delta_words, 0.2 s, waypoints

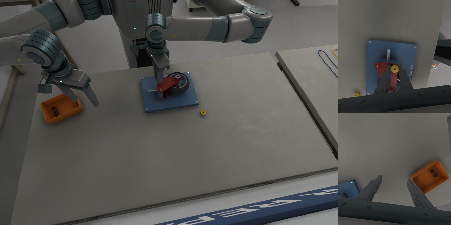R -314 579 353, 0 100 0, -97 0 24, 80. L -34 629 510, 0 100 0, -42 0 91, 22. Base. Camera 1508, 2 88 47, 100 -2 0

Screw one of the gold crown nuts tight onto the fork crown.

R right 0 L down 1 cw 23 close 22 B500500500
